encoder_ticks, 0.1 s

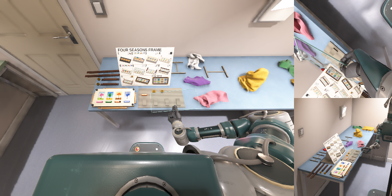R joints 43 57 -117 124 -34 -79 -69, 378 -196 868, 100 2 3, 3 -10 -99, 0, tips 15 46 122, 25 57 124, 6 58 124, -10 43 56, -22 42 51. Torso joints 792. Base. Head 0 62. Camera 116 -5 1494, 47 0 -88, 0 -100 0
2539,2695,712,3453,1660,1149,1267,0,15,46,122,25,57,124,6,58,124,-10,43,56,-22,42,51,792,0,0,2048,2048,2753

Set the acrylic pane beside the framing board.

2534,2707,716,3440,1641,1197,1319,0,24,84,95,19,35,113,5,37,112,-10,43,56,-22,42,51,792,0,0,2048,2048,2753
